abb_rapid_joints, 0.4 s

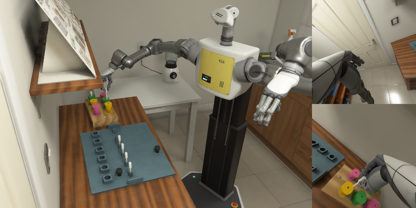R joints -29 74 18 121 50 -59 44, 441 -614 1082, 0 1 -100, 94 -34 0, 6, tips 17 39 134, 26 62 136, 6 60 135, -11 47 60. L joints 29 93 12 117 91 -93 36, 510 483 1426, 0 0 -100, -100 0 0, 104, tips 9 10 133, 25 -112 135, 7 -113 135, -11 -113 131. Torso joints 880. Base. Camera 1328 793 1901, -60 -63 -49, -73 68 2
T_ROB_R: MoveAbsJ [-28.5,73.5,17.5,121.2,49.6,-58.8,44.0], vmax, fine, tool0;
T_ROB_R: g_MoveTo 5.5;
T_ROB_R: Set_thumb [16.7,39.3,134.1];
T_ROB_R: Set_index [26.2,61.9,135.9];
T_ROB_R: Set_middle [6.4,60.2,134.7];
T_ROB_R: Set_ring [-10.8,46.7,60.2];
T_ROB_L: MoveAbsJ [29.3,92.8,12.0,117.2,91.1,-93.1,35.7], vmax, fine, tool0;
T_ROB_L: g_MoveTo 103.7;
T_ROB_L: Set_thumb [8.8,9.9,133.1];
T_ROB_L: Set_index [24.9,-112.5,134.8];
T_ROB_L: Set_middle [6.5,-112.6,135.3];
T_ROB_L: Set_ring [-11.4,-113.3,131.3];
Set_torso [879.7];
Set_base [0.0,0.0,0.0];

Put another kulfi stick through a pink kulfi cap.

T_ROB_R: MoveAbsJ [-35.2,72.1,26.9,112.3,55.3,-56.7,36.7], vmax, fine, tool0;
T_ROB_R: g_MoveTo 0.0;
T_ROB_R: Set_thumb [15.7,45.5,132.0];
T_ROB_R: Set_index [24.9,56.4,134.0];
T_ROB_R: Set_middle [7.4,60.2,134.7];
T_ROB_R: Set_ring [-10.8,45.7,62.2];
T_ROB_L: MoveAbsJ [29.5,92.9,11.7,117.2,91.1,-93.1,35.7], vmax, fine, tool0;
Set_base [-0.1,0.0,0.0];
